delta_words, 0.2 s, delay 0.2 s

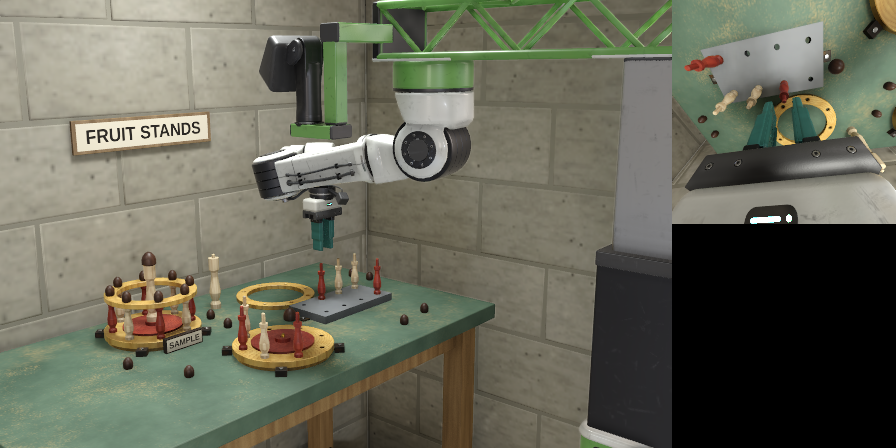R -40 457 1873, 0 100 -1, -69 0 -73, 25. Base. Camera 625, 0 21 98, 100 1 0

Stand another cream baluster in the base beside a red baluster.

R right 34 down 20 away 55 tipaway 0 B500500500
